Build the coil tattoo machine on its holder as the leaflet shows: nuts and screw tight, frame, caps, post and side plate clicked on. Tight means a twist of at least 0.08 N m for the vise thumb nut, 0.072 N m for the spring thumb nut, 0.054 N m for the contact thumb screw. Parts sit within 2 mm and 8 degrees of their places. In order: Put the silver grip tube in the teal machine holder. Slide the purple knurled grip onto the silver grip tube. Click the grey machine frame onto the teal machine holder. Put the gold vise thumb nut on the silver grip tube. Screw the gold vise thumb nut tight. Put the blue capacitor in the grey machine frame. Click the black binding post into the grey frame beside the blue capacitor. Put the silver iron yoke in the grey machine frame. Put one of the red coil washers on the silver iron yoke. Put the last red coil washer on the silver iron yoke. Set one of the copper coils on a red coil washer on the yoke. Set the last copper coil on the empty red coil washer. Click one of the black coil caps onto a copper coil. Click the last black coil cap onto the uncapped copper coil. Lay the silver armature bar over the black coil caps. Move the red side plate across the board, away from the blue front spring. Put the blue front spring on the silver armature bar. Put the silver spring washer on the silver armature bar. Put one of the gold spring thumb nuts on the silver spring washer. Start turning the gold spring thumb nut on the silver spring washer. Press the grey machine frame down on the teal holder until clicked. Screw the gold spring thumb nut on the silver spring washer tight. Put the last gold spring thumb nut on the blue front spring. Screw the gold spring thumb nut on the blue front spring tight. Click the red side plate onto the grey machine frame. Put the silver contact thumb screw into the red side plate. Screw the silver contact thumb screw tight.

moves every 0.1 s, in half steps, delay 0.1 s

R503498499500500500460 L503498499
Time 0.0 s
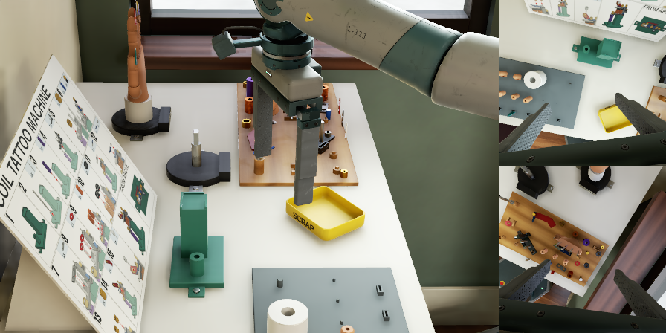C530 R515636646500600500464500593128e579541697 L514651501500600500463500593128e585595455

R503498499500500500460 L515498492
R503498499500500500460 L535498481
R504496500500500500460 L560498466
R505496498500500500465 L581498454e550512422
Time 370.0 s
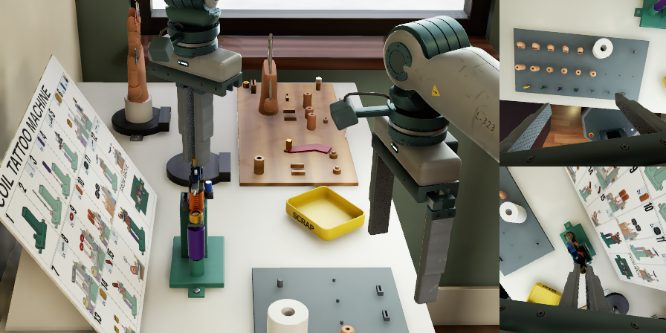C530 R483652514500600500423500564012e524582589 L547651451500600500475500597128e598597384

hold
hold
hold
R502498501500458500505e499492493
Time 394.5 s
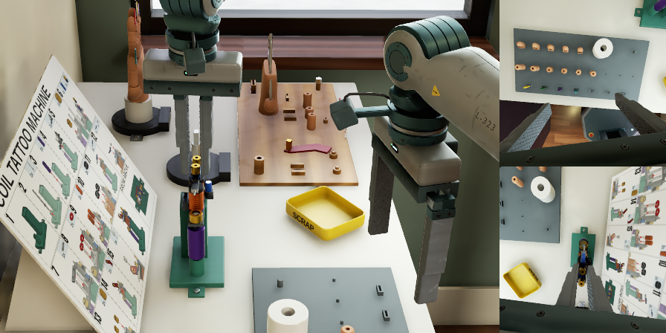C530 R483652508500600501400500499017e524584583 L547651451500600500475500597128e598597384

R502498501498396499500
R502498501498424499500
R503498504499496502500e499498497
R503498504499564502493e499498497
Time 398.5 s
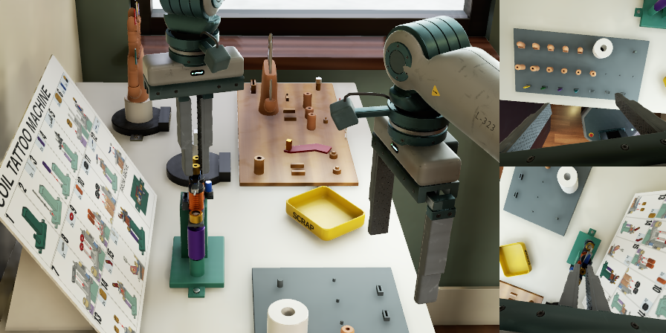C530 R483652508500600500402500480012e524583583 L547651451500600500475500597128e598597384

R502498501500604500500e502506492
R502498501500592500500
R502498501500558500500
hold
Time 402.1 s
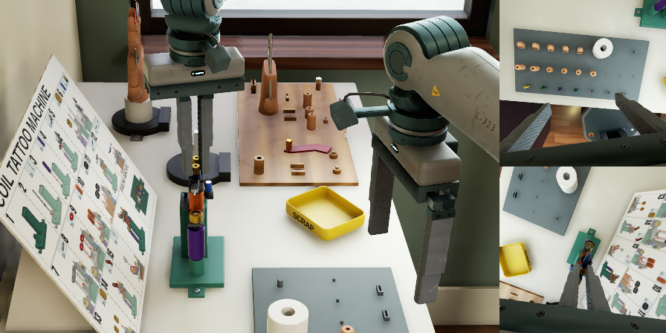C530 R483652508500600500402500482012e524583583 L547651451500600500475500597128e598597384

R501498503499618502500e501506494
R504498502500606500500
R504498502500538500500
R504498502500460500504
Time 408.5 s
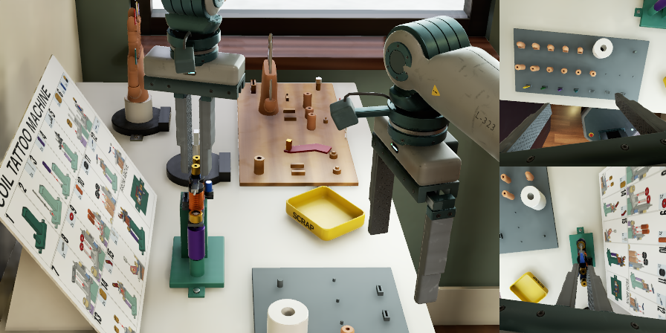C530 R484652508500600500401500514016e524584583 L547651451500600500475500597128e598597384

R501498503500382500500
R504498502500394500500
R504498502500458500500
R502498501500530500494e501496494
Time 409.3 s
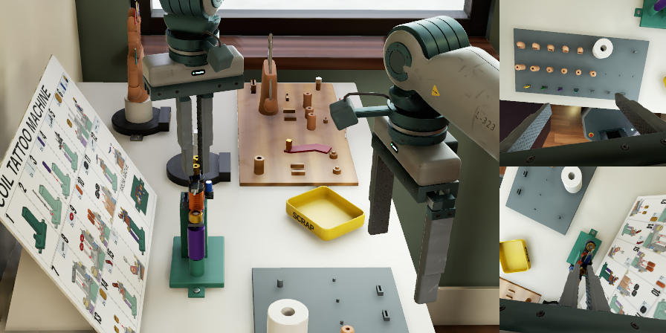C530 R483652508500600500403500475012e524583583 L547651451500600500475500597128e598597384

R503498504500604500500
R504498502500598500500e500502491
R504498502500568500500
R504498502500534500500
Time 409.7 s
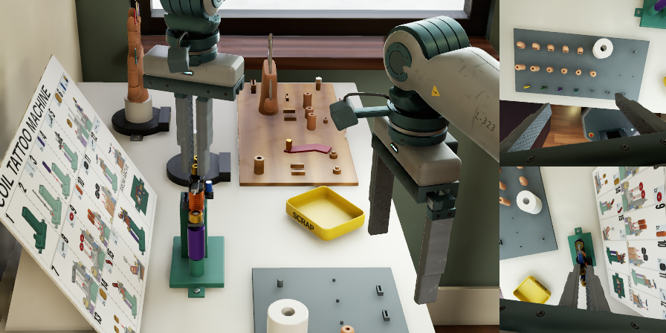C530 R483652508500600500407500538012e524584583 L547651451500600500475500597128e598597384

hold
R504498502500502500500
hold
hold
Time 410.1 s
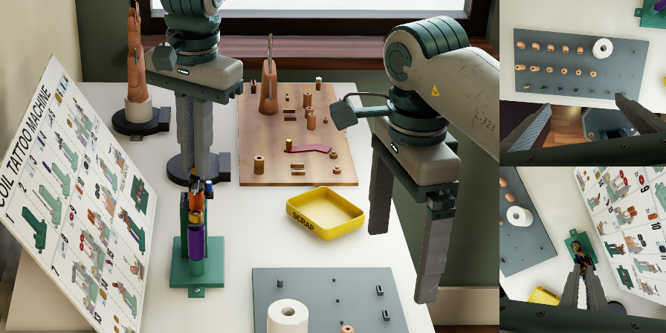C530 R483652508500600500414500552012e524584583 L547651451500600500475500597128e598597384

R504498502500498500504
hold
R502498501500494500500
R499498502500464500500
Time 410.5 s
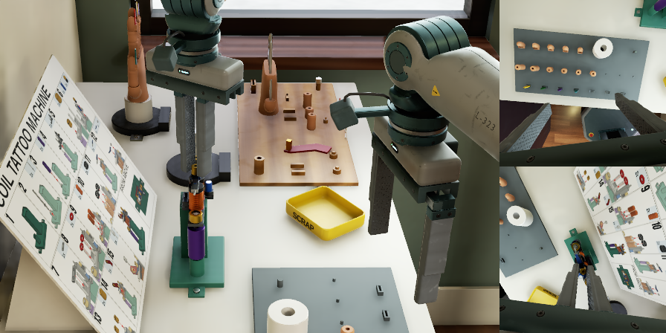C530 R484652508500600500414500551016e524584583 L547651451500600500475500597128e598597384

R499498502500430500500
R502496501500406500500
R502496501500398500500
R502496501500396500500
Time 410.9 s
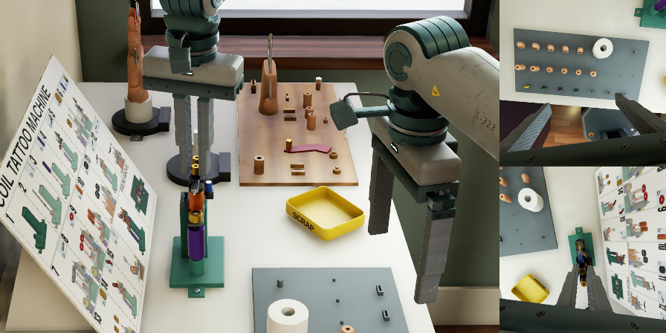C530 R483652508500600500402500519016e524584583 L547651451500600500475500597128e598597384

R501498503500396500500e499492493
R504498502499396502500
R504498502499408502500
R504498502500472500500
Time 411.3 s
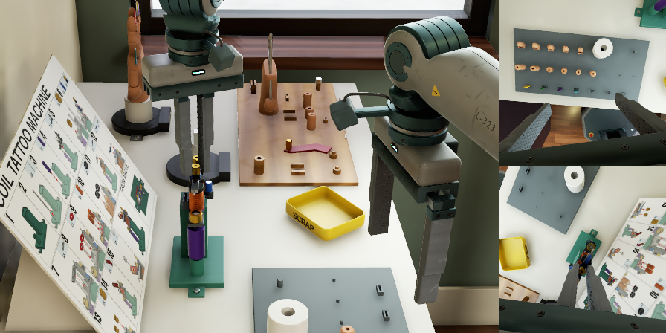C530 R483652508500600500410500457016e524583583 L547651451500600500475500597128e598597384

R501498503500544500494
R501500503500596500500e502506492
R503500504500614500500
R502500501500618500500
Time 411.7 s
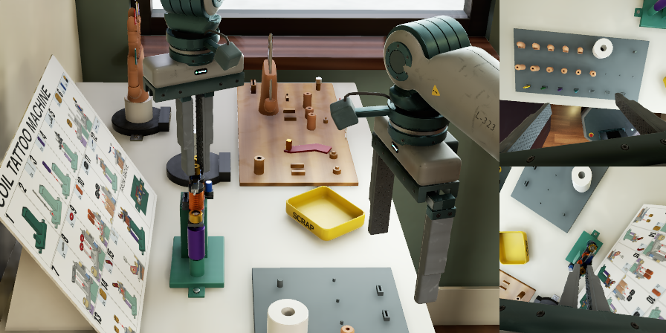C530 R483652508500600500407500464012e524583583 L547650451500600500475500597128e598597384

R502500501500618500500e500504491
R502500501500620500500
R502500501500606500500
R502500501500538500500
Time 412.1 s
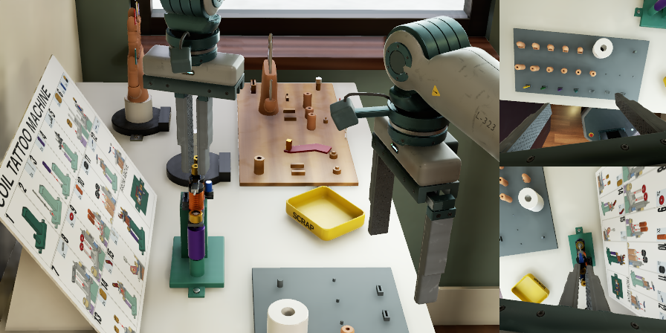C530 R483652508500600500407500536012e524583583 L547651451500600500475500597128e598597384

R502500501500460500504
R502500501500406500500
R502498501500386500500e500492496
R503496504500380500500
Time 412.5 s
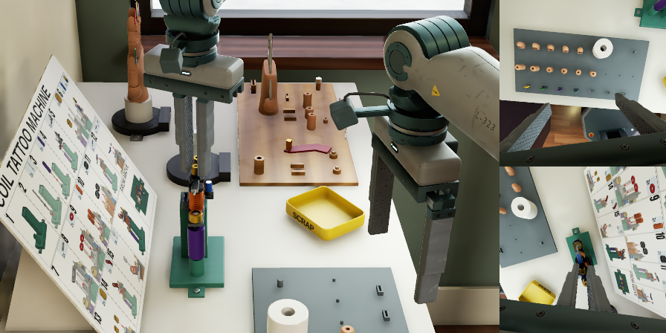C530 R483652508500600500405500532016e524584582 L547651451500600500475500597128e598597384

R503496504500380500500
R503498504498382499500
R502498501498390499500
R502498501500436500500
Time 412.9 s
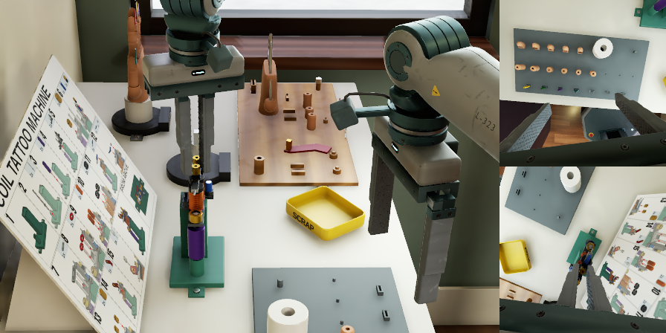C530 R483652508500600500408500460016e524583583 L547651451500600500475500597128e598597384

R502498501499488502500e500496496
R502498501499524502500
R501498503500536500500
R503498504500540500500
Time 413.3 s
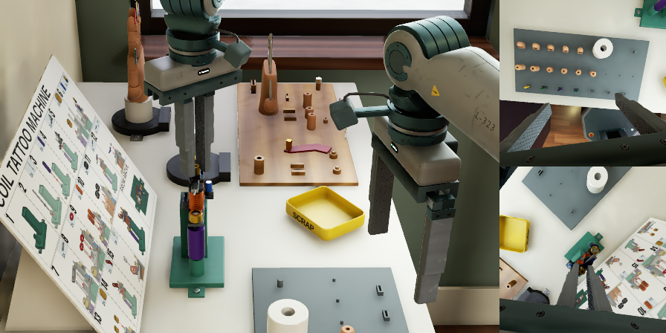C530 R483652508500600500419500442016e524582583 L547650451500600500475500597128e598597384

R504498502500544500494
R504498502500566500500
R502498501500592500500
R502498501500610500500e502506492
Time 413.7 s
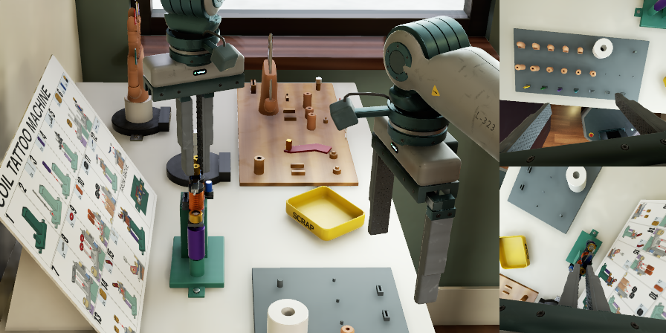C530 R483652508500600500405500468012e524583583 L547651451500600500475500597128e598597384

R502498501500616500500
R502498501500618500497
R501498503500606500500e501504494
R501498503500538500500
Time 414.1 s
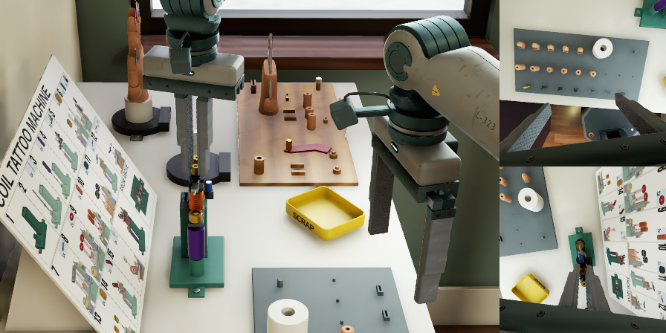C530 R483652508500600500407500536012e524584583 L547651451500600500475500597128e598596384

R503498504500460500504
R503498504500406500500
R504498502500386500500
R502498501500382500500e501494494
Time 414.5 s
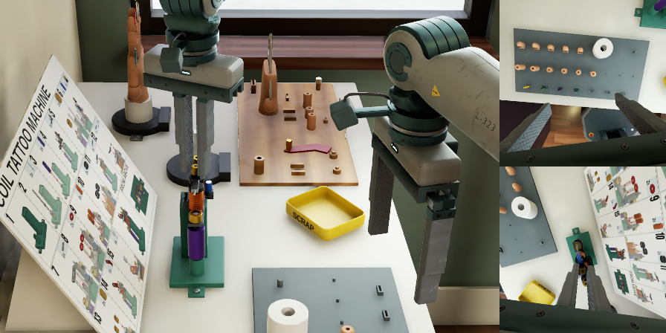C530 R483652508500600500405500532016e524584583 L547651451500600500475500597128e598597384

R502498501500382500500
R502498501500382500500
R502498501500394500500
R501498503500458500500e501496498
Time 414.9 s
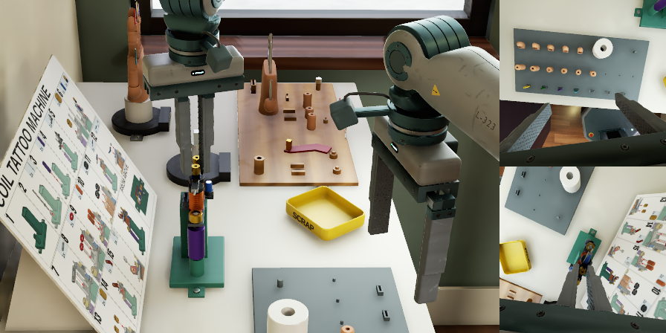C530 R483652508500600501408500461016e524583583 L547651451500600500475500597128e598596384

R501498503499530502494
R503498504499582502500
R502498501497600501500
R502498501498604499500
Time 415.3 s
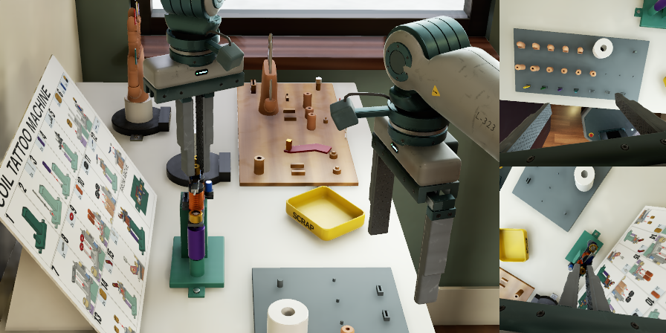C530 R483652508500600501408500460012e524583583 L547651451500600500475500597128e598597384

R502498501500604500497e502504492
R502498501500604500500
R502498501500598500500
R502498501500568500500
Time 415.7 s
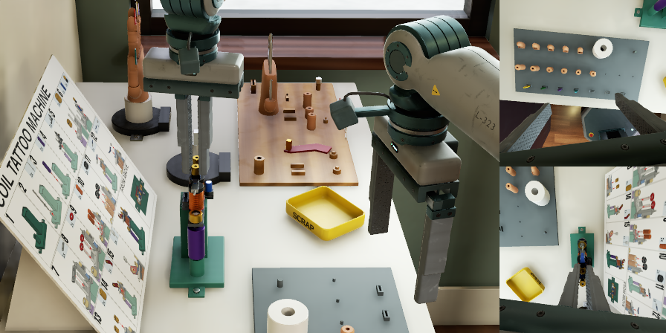C530 R483652508500600500403500523012e524584583 L547650451500600500475500597128e598596384

R502498501500534500500
hold
hold
hold
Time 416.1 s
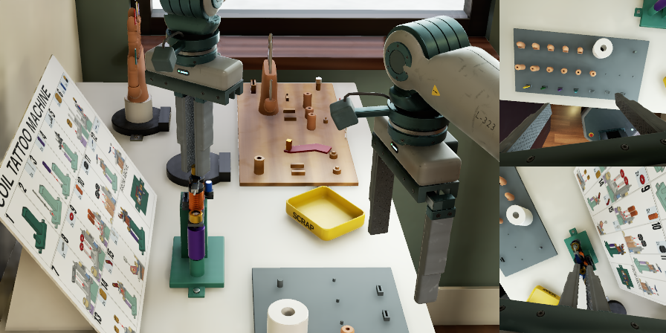C530 R483652508500600501414500551012e524584583 L547651451500600500475500597128e598597384

R502498501500464500504
R502498501500428500500
R502498501500404500500e500492496
R503498504500398500500
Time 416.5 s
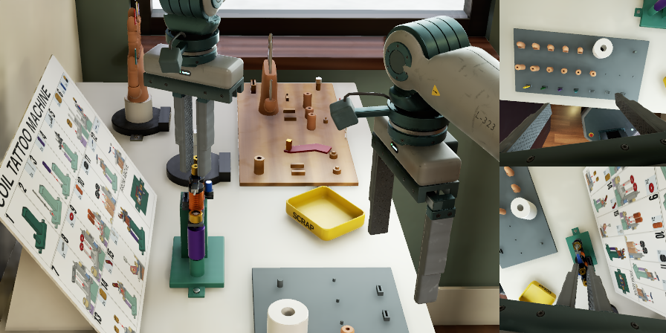C530 R483652508500600501406500535016e524584582 L547651451500600500475500597128e598597384

R503496504500396500500
R502496501498396499500
R502498501498396499500
R502500501500408500500e501498494
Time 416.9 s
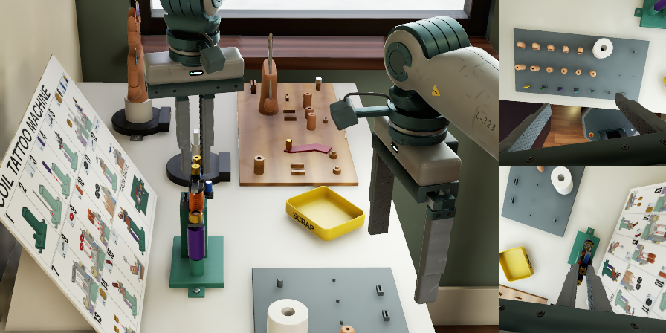C530 R483652508500600501404500472016e524583583 L547651451500600500475500597128e598597384

R502500501499472502500
R502498501499544502494
R503498504500596500500e502506496
R503498504500614500500
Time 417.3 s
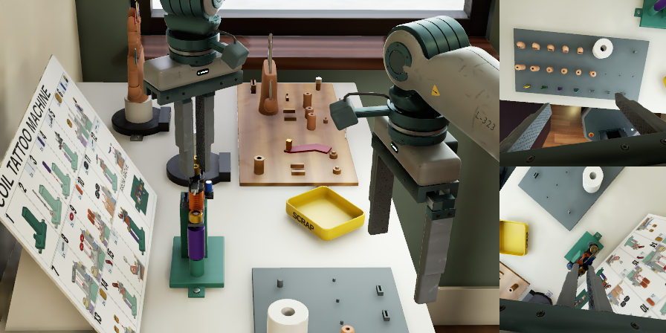C530 R483652507500600500414500449014e524583583 L547651451500600500475500597128e598596384

R501498503500618500497
R501498503500618500500e501504494
R501498503500618500500
R503498504500606500500
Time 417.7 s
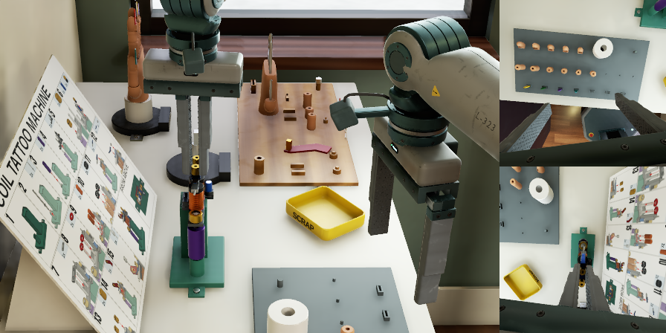C530 R483652507500600500402500518012e524584583 L547651451500600500475500597128e598597384

R503498504500538500500
R503498504500460500504
R503498504500406500500e499494493
R504498502500386500500
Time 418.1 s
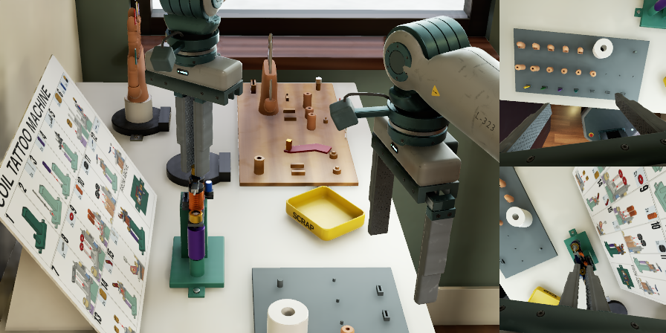C530 R483652508500600500412500547014e524584583 L547651451500600500475500597128e598597384

R502496501500382500500
R502496501500382500500
R502498501500382500500e499492493
R502498501500394500500
